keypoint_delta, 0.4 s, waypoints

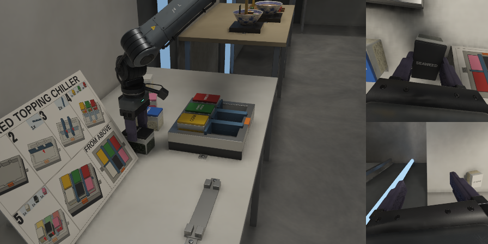R 27 298 1653, 0 100 0, -14 0 -99, 94. L -150 536 958, 0 100 0, -38 0 -93, 56. Base. Camera 594, -1 47 88, 100 2 0

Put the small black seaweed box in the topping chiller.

R500500500 L509456501502500510494500492 B500500500
